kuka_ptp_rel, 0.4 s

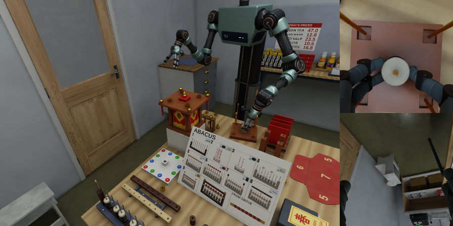R joints 16 1 125 0 -107 -90, 542 -239 378, 56 0 -83, 0 100 0, 126, tips 0 -75 146, 12 74 147, -12 74 147. L joints -13 32 91 49 -67 28, 385 359 57, 19 -27 -94, -84 -54 -1, 30, tips 0 24 145, 12 -23 146, -12 -23 146. Torso joints 935. Base. Camera 1302 938 795, -45 -73 -52, -82 56 -8

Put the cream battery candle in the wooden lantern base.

L: PTP_REL {A1 -0.09, A2 0.15, A3 0.17, A4 0.10, A5 -0.03, A6 0.11}
L: GRIP(29.0)
L: SET_thumb({thumb_x 0.0, thumb_y 13.7, thumb_z 4.2})
L: SET_index({index_x 0.0, index_y -10.2, index_z 2.4})
L: SET_middle({middle_x 0.0, middle_y -10.0, middle_z 2.4})
